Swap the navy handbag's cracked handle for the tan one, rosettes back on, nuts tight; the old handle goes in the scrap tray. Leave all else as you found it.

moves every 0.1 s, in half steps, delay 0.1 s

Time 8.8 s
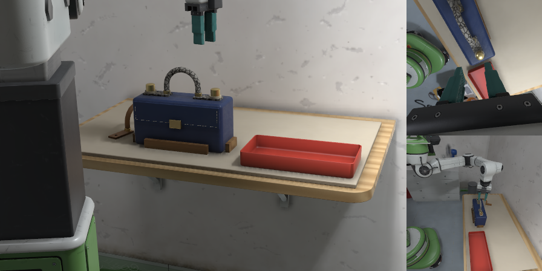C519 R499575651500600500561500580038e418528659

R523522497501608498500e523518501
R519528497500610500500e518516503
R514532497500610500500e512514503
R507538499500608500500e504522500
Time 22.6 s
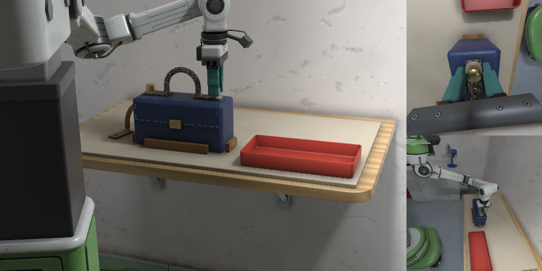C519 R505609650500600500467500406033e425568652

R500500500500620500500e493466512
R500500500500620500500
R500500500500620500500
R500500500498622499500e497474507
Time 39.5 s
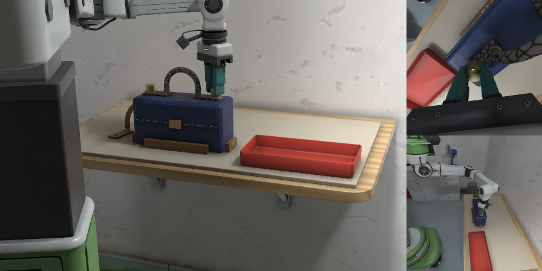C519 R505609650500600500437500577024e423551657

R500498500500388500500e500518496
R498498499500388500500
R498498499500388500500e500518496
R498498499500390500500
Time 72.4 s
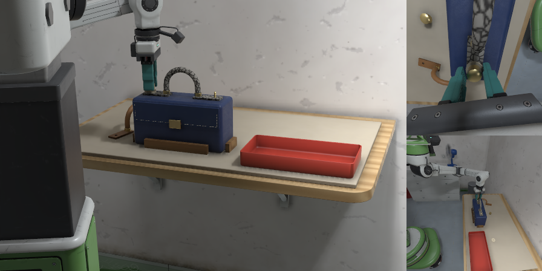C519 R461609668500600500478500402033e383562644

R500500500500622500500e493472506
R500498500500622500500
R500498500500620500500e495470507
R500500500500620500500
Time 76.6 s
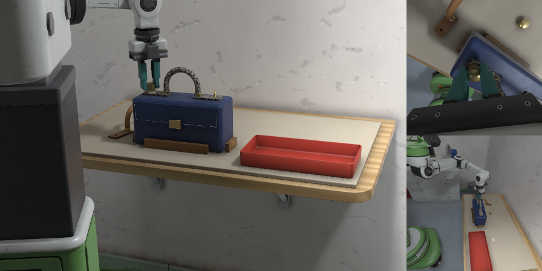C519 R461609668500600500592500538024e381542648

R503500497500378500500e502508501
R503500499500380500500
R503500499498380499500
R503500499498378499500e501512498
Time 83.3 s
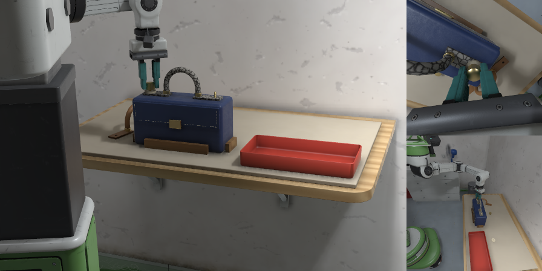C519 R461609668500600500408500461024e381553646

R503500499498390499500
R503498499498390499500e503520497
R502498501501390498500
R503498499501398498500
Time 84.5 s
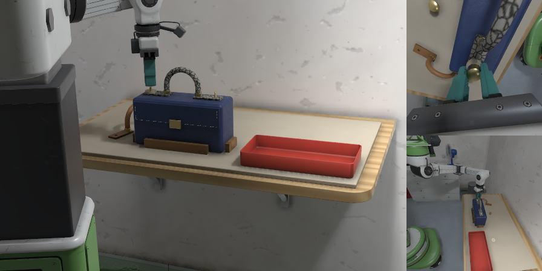C519 R461606668500600500513500401024e382559645

R520486550500512500500e527478518
R531512576500516500500e546492524
R539530588501518498500e556494526
R539542588503518499500
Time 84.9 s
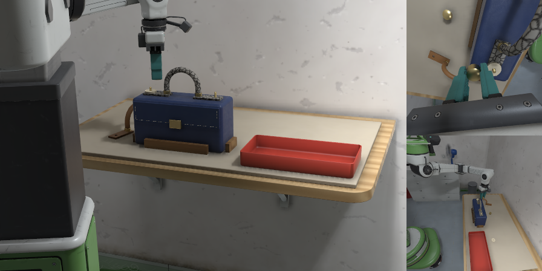C519 R466605680500600499504499400024e388555649

R536556585503518499500
R531570574502518501500
R523588553502518501500
R516598535503516499500e539534499
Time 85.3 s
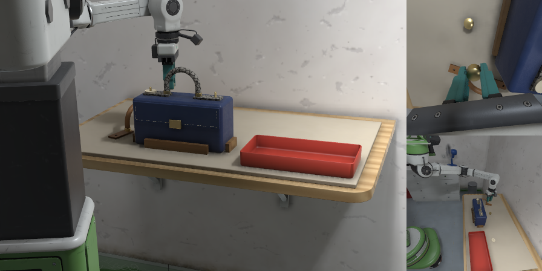C519 R473618696500600499491499400024e402557653

R507600518503516499500
R501592507502514501500
R500576500500510500500
R501558498500508500500
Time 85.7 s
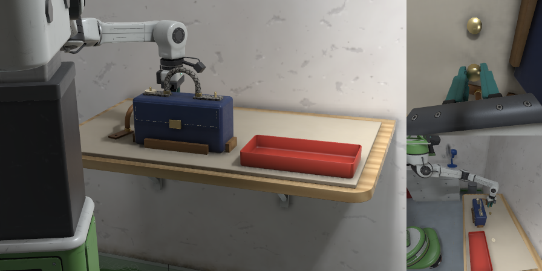C519 R475638700500600500480500402024e409565652

R501538498
R500524500500502500514
R500512500
hold
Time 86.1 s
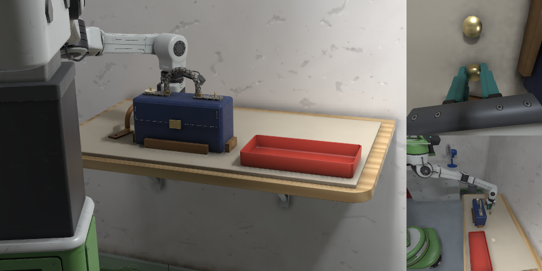C519 R475646700500600500477500403024e411570650

hold
hold
hold
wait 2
R498478499
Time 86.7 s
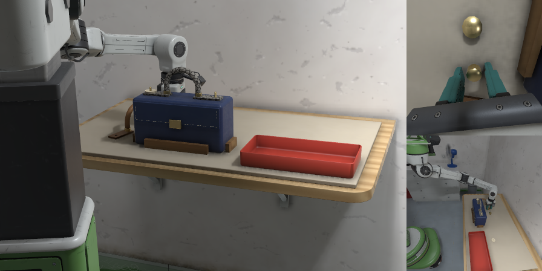C519 R475646700500600500477500403038e411570650

R500456500500502500507
R500432500501506498500e482464512
R501416498500512500500e481454514
R496402494500516500500e477448514
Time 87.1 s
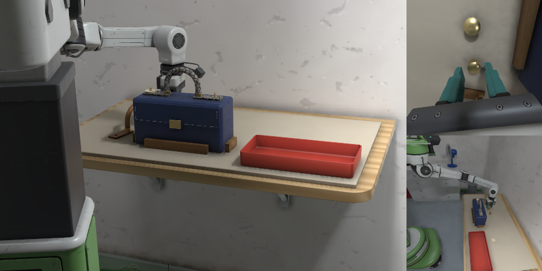C519 R475638700500600500475500403038e409566651

R494398484500518500500
R485400468500520500500
R480410450500520500500
R472428434499520502500
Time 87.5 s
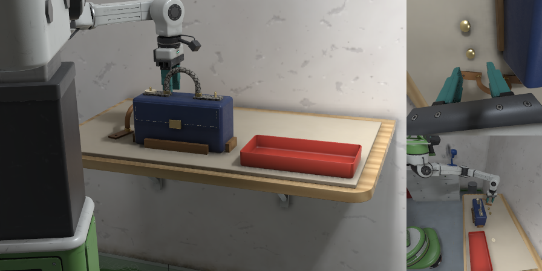C519 R473617696501600500463501407045e402556653

R465444418497520501500e439478485
R461458412498520499500e437484480
R462470410498518499500e438490476
R468486423499516502500e453500478
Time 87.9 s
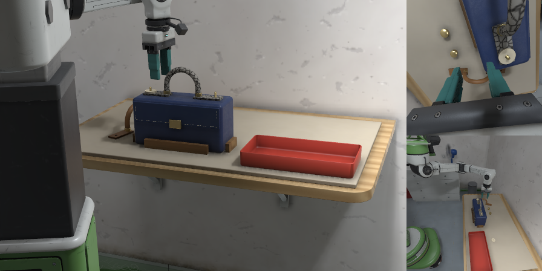C519 R466604680501600501449501414045e389551650

R476498440499512502500e468508482
R488512467498508499500e483512488
R497520488
R501514498
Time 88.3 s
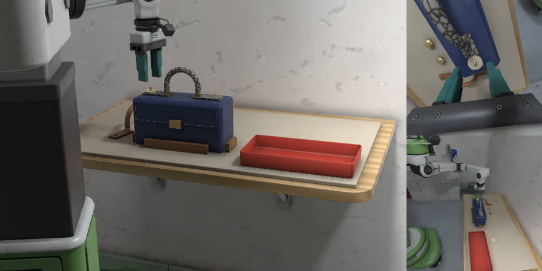C519 R461603668500600501442501419045e381552646

hold
R500500500
hold
R500502500
R500516500
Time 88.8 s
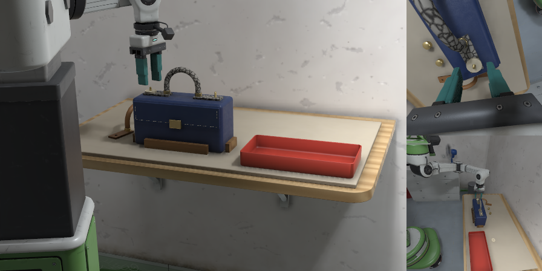C519 R461605667501600500441500419045e381553646

R500530500
R500532500
R500524500500500500460
R500512500500500500460
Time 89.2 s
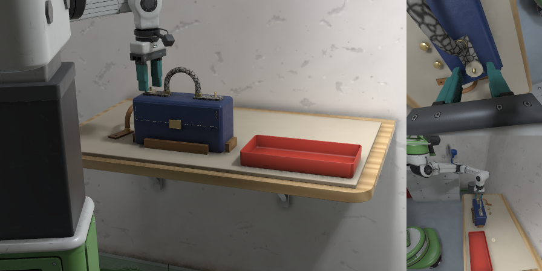C519 R461610668501600500441500419045e381556645

R500504500500500500460
hold
hold
R500498500500500500462
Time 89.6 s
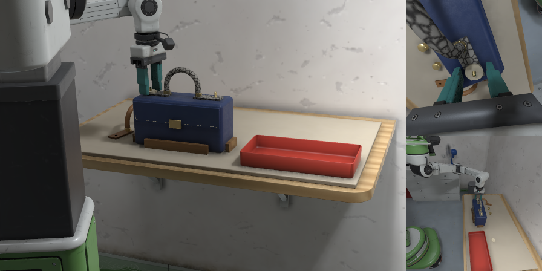C519 R461612668501600500441500419038e381557645

hold
hold
hold
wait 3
R500478500
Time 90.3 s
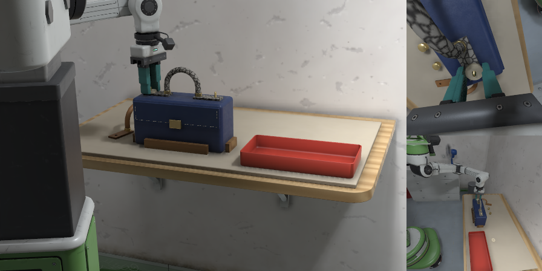C519 R461611668501600500441500419030e381557645

R497460503500496500500
R481464524500482500500e488472502
R463482547500468500500e483482495
R448514565500464500500
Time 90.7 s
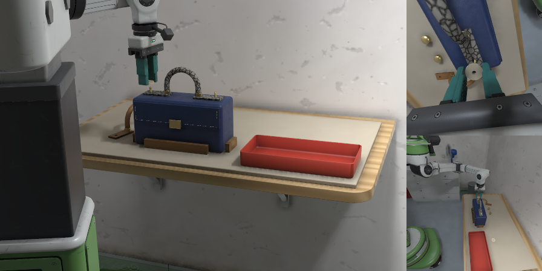C519 R458605671500600500449500414030e380554645

R444544570500466500500
R441560573502468501500
R442562571502472501500
R443562572502472501500e499518493
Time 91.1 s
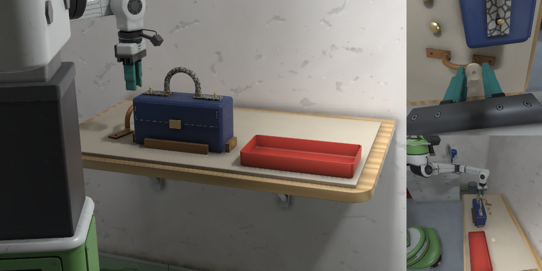C519 R446615686500600500472500404030e377557642

R444564570500472500500
R444564570500472500500
R445566568502472501500
R453566560502472501500
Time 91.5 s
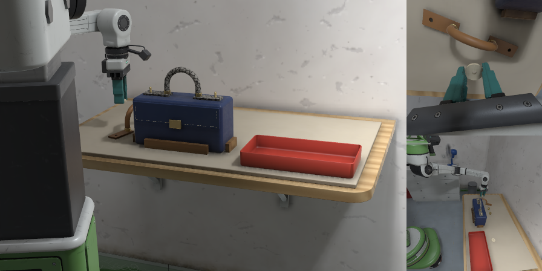C519 R436627699501600499490499401030e378562641

R464566550502474501500
R479562530502480501500e524520504
R493552512502486501500e517518501
R499538502502492501500e512516498
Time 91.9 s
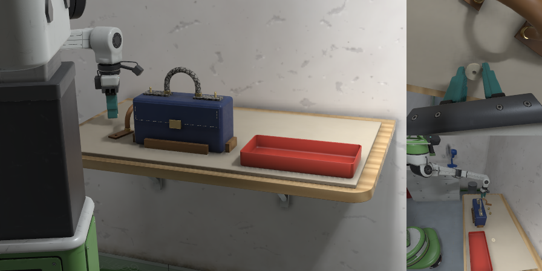C519 R427642710500600500509499400030e383567642

R502526501500496500515e508512497
R503512499
hold
hold
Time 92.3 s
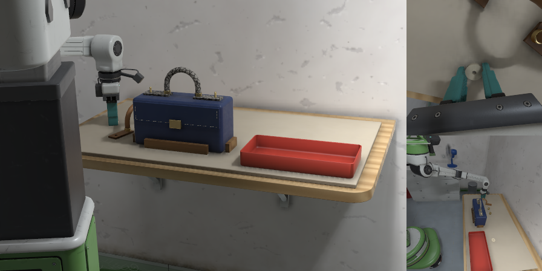C519 R427647710500600500512500401030e385570641

hold
R499500502
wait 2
R502480501500502500500
R503458499500504500495
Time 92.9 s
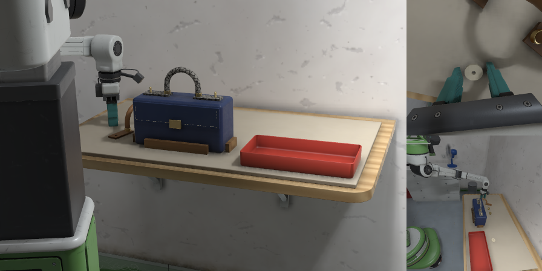C519 R427647710500600500512500401044e385570641

R510430491500508500500
R521416481500512500500e475462502
R536412467500516500500e477460503
R547418455500516500500e483466504
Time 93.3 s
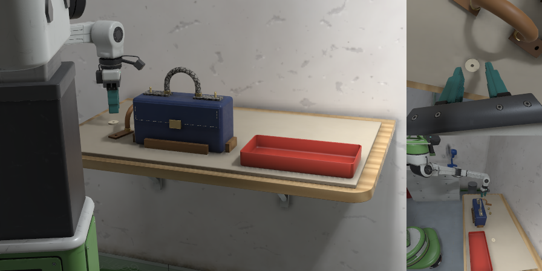C519 R429634708500600500507500400039e381564642

R558428446500516500500e491472505
R564436442498514499500
R567440439498514499500
R568442438498514499500
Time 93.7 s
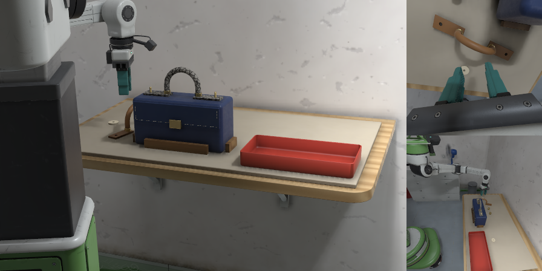C519 R441618697500600501495501400039e379558643

R569444436500514500500
R570444438500514500500e524474521
R568444438498514499500e529470523
R568444438498516499500
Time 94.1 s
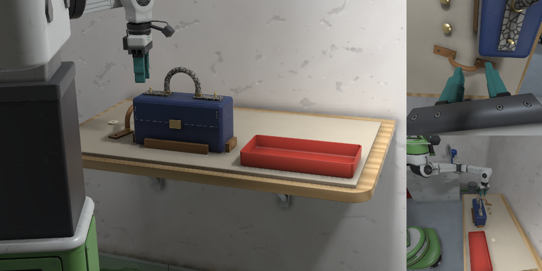C519 R456606684500600501484501401039e382554646

R568444438500516500500
R568444438500514500500
R567444439500514500500e547454527
R564450441497514501500e552442526
